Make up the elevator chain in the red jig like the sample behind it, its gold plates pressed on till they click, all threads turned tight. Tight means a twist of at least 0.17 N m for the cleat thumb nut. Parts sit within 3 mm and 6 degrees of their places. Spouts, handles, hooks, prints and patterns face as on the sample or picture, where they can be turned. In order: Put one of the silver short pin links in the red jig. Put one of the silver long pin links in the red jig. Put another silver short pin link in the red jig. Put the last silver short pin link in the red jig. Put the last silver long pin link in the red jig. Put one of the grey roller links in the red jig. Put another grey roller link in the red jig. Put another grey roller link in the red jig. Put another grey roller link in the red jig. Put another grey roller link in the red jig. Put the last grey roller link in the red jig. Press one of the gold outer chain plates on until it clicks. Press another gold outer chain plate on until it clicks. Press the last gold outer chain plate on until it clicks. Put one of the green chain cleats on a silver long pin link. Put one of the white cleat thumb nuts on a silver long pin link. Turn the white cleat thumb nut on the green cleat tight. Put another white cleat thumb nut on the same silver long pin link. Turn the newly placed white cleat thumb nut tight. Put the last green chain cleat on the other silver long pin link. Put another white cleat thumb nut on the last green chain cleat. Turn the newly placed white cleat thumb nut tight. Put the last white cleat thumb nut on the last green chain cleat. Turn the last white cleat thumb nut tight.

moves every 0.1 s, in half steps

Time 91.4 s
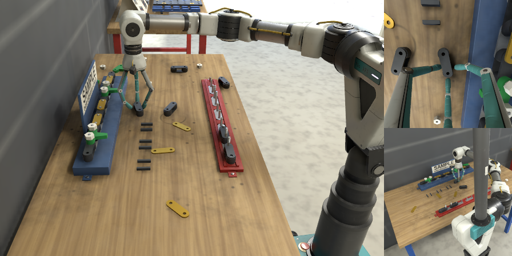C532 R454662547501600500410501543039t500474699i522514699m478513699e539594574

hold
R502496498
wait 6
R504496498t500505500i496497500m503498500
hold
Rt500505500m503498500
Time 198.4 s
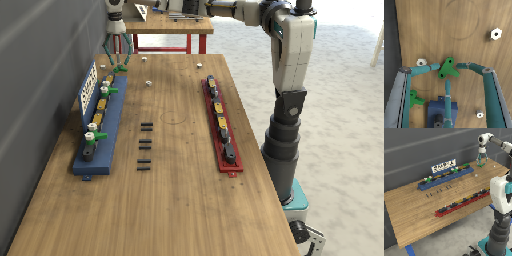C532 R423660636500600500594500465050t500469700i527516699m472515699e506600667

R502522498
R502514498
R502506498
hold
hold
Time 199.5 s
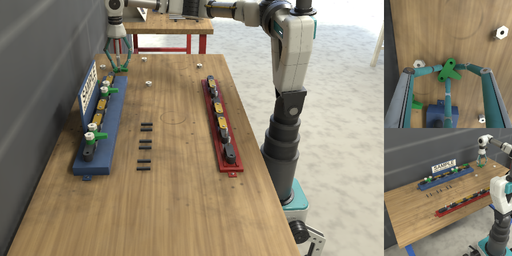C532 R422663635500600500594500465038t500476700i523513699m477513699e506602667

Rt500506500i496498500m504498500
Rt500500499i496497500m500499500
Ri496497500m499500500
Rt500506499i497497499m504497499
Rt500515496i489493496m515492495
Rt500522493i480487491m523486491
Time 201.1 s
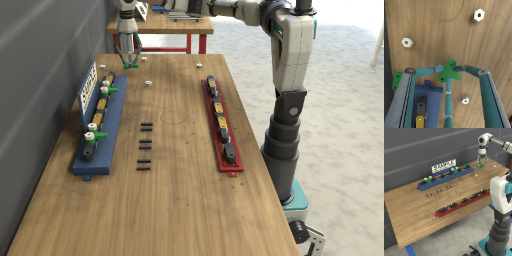C532 R438653624499600501596501471026t500480699i515512698m484511698e510601673

R611476417498488498500e518484524
R611476417498486498500
R613474419500486498500i484481492m518481492
R613476419500486498500e504476506
R613476419500488498500e498474500
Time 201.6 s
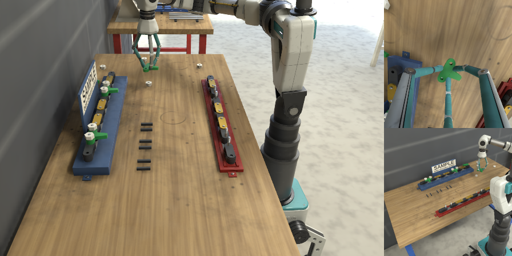C532 R462649607499600500598501480026t500479699i515510698m484510698e513598676

R611476417500488498500m516481492e494474496
R613476417500488498500e488470488
R611476417500486498500e482470478
R611476419500486498500e478474472
R611476419498486498500i485482492m515481492
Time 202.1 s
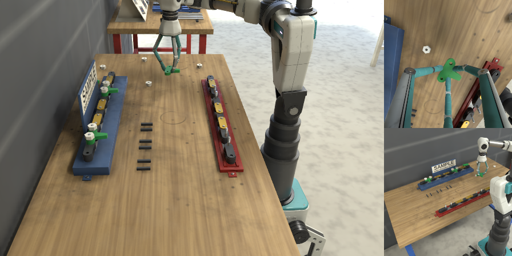C532 R485644590499600501599501489026t500479699i515510698m484510698e509591672

R611476419498488498500
R611476417498488498500e467462450
R613476417500488498500e463450436
R613478419500486498500
R613480419500486498500t500524492i486481493m514481493
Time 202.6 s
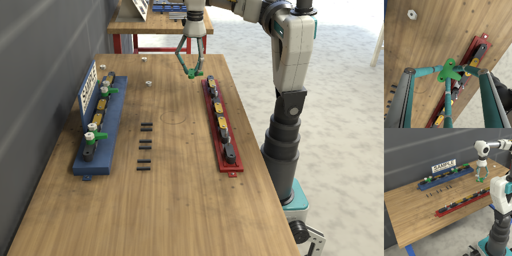C532 R508640573499600500600501499026t500479699i515510698m483510698e501583659

R609486421500488498500
R601492425500490500500
R585506439
R560520455500496500500i487481493m513481493
R536526474
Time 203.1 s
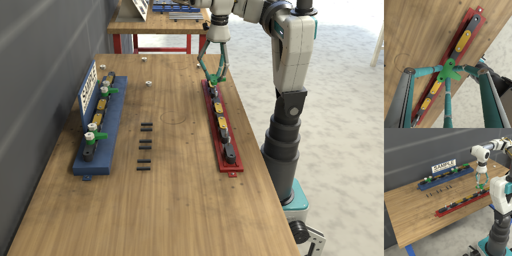C532 R526639559499600500600501505026t500479699i515510698m483509698e493578638

R518524488498498498500
R508516496
Ri488481493m512481493
hold
hold
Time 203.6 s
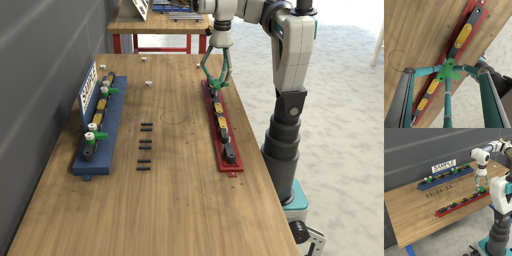C532 R529643557500600500600500506026t500478699i515509698m483509698e492581637

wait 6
R502500498500500504500
R502502500500500508500
R504504500500500510500
R504504500
hold
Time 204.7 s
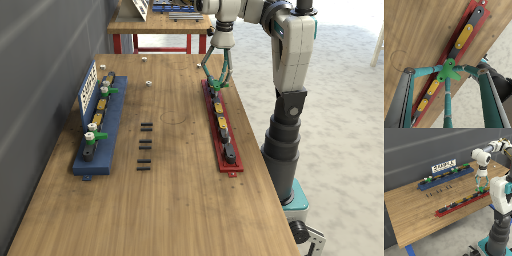C532 R529644557496600499600504506026t500478699i515509698m483509698e492580636

hold
R502504498
R502508498
R502512498
R502514498i489481493
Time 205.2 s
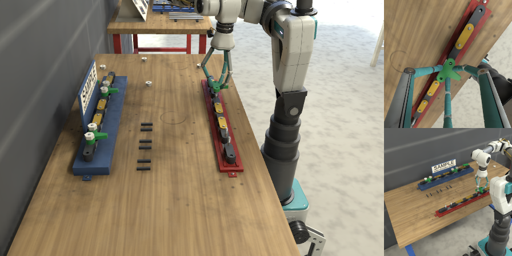C532 R529645557495600499600505506026t500478699i515509698m483509698e492580636

R502514498
R502512498
R502512498
R502512498
R502514498
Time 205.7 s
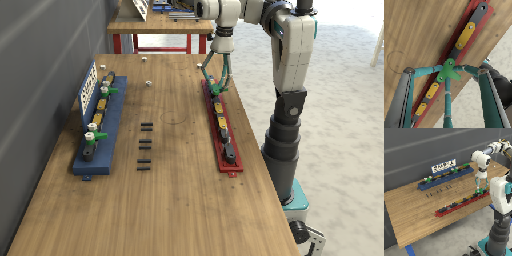C532 R529648557495600499600505506026t500478699i515509698m483509698e492582636

R502514498
R504514498
R504512498
R502512498
R502512498
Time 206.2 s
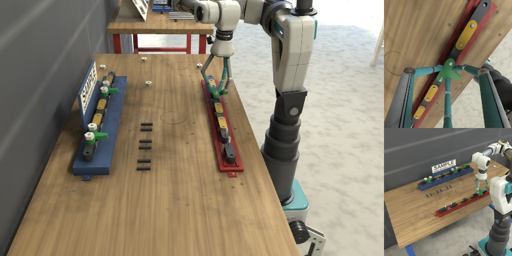C532 R529652558495600499600505506026t500478699i515509698m483509698e492584636

R502510498
R502508498
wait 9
R502500498
hold
hold
Rt500513496i494491497m506491497
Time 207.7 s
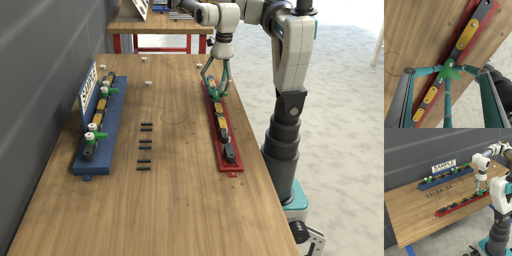C532 R529653558495600499600505506027t500478699i516509698m483509698e492585636

Rt500501500i500500501m500500501
Rt500499500i501500500m499500500
Rt500499500i502500500m499501500
Rt500499500i502500500m498501500
Rt500498500i503501500m497501500
R502500498t500495499i507503500m495502500
Rt500496500i507503501m495503501
Rt500498500
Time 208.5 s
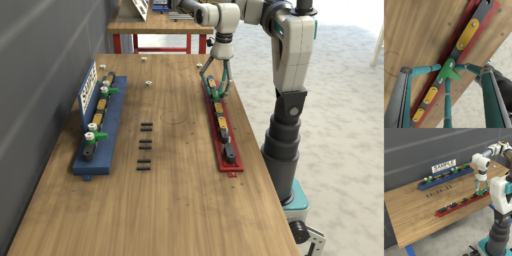C532 R529654557495600499600505506039t500472699i522512699m478512699e492586636

hold
R502490500t500501500
R502474500
R496452508500498500500
R486434524500492500500
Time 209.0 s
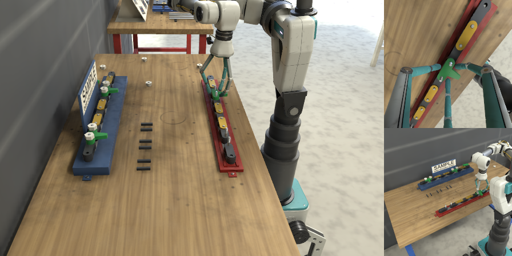C532 R528650558495600499600505506043t500472700i525514699m476514700e492584637

R473438552502476500500
R457460582502456500500
R447486603502440498500
R443500617502428498500
R449506621502424498500e594536657
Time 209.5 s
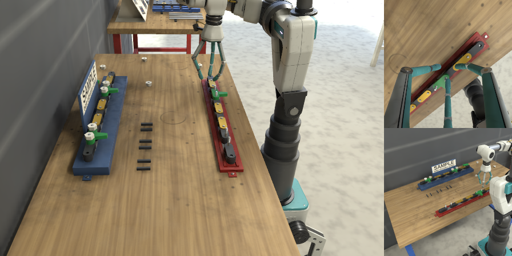C532 R519643574497600498593503536043t500472700i525514699m476514700e501585660

R455508622502420500500
R461508624502420500500
R467508626502420500500
R477510628502420500500
R487508628502420500500
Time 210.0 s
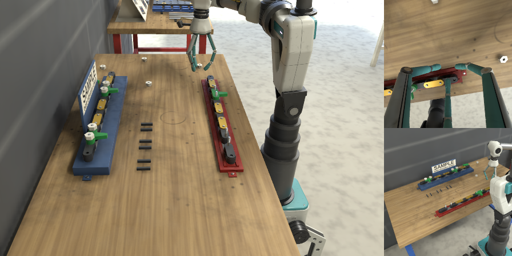C532 R511645598499600497563503577043t500472700i525514699m476514700e525591688

R497508630504420500500
R503508630504420500500
R509508630504418500500
R515508630502418500500
R519514626502424500500
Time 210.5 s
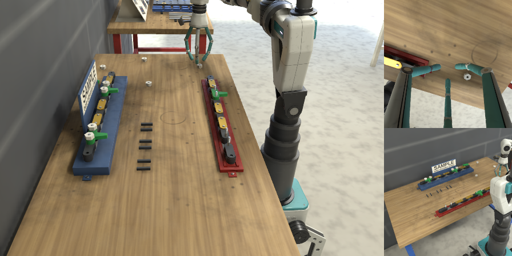C532 R511647626500600498510502599043t500472700i525514699m476514700e556592704

R521522616502432502500
R521532592502446502500
R515538560504462502500
R508536528502478500500
R502528510
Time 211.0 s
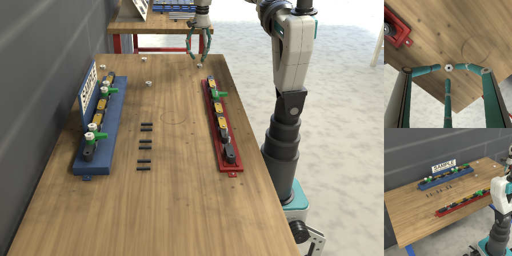C532 R514654647500600499469500595043t500472700i525514699m476514700e578590709

R502516500
R502506498
hold
hold
hold
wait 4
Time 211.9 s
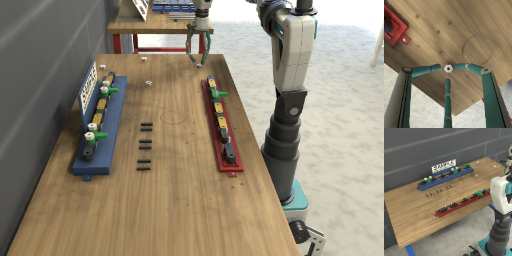C532 R515657648500600500467501595043t500472700i525514699m476514700e578590709

hold
R502496498
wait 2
R500508498t500502499i497499499m503499499
R500518498t500509498i489494497m511494497
R500526498t500502500i497499500m503498500
R502526498t500508498i490494497m510494497
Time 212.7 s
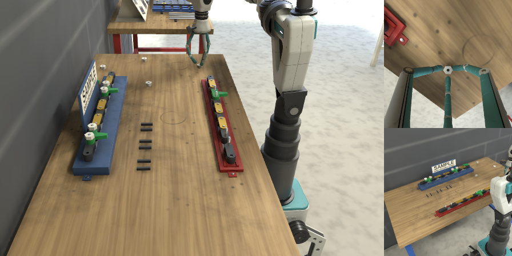C532 R514660648500600500467501595030t500477699i518511698m482510698e578590709

R502522498t500497502i504503502m495503502
R502516498t500497501
Ri507504502m493504502
hold
Ri501500500
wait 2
Rt500505500i496498500m504498500
